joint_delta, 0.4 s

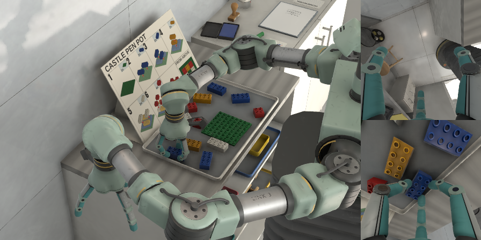R joints 75 25 -90 83 -134 99 121, 545 -121 829, 0 0 -100, 4 100 0, 37, tips 0 -30 146, 21 14 145, -20 13 145. L joints 99 47 -87 82 -128 124 -98, 552 330 1058, 0 0 -100, 0 -100 0, 142, tips 0 82 147, 71 -41 147, -71 -41 147. Torso joints 378. Base. Camera 88 1199 2171, 24 -72 -65, -95 -31 0

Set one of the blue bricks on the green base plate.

R521507500519509521495477t500514495i493491497m508489496 L500500500501500500500500 B500500500
